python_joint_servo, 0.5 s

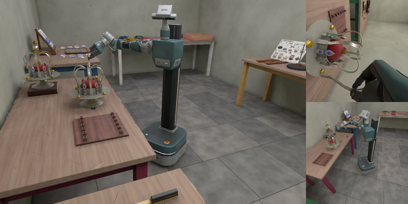R joints 62 87 -45 127 59 -51 -21, 534 -320 1007, 69 -46 -56, 59 81 7, 0, tips 15 38 124, 16 53 125, 7 45 63, -10 43 56, -22 41 51. Torso joints 543. Base. Camera 1491 823 1308, -77 -49 -40, -55 84 3
arm.servo_j([1.078, 1.510, -0.777, 2.212, 1.028, -0.885, -0.375])
arm.gripper.move(0.000)
arm.move_thumb(0.015, 0.038, 0.124)
arm.move_index(0.016, 0.053, 0.125)
arm.move_middle(0.007, 0.045, 0.063)
arm.move_ring(-0.010, 0.043, 0.056)
arm.move_little(-0.022, 0.041, 0.051)
torso.move(0.543)
base.move(0.000, 0.000, 0.000)

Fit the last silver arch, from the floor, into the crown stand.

arm.servo_j([1.057, 1.314, -0.805, 2.117, 0.877, -0.887, -0.358])
arm.move_thumb(0.018, 0.047, 0.121)
arm.move_index(0.018, 0.044, 0.121)
arm.move_ring(-0.010, 0.044, 0.055)
arm.move_little(-0.021, 0.041, 0.051)
